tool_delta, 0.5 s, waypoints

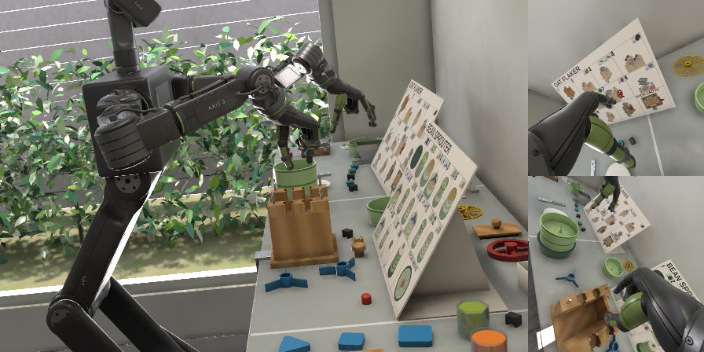R 33 369 1477, 0 100 1, 80 0 60, 24, tips 15 20 125, 15 74 126, 6 44 74, -10 40 66, -21 39 60. L 194 380 1839, -2 100 1, -96 -1 -29, 96, tips 15 12 123, 23 -106 124, 6 -106 125, -10 -40 66, -22 -39 60. Base. Camera 583, -3 26 97, 99 13 0

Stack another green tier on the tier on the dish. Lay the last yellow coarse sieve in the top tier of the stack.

R499499500500500500500t500500500i501500500m500500500l500500500 L502501500500500500500t501500500i500501500m500500500r500500500l500500500 B549372499
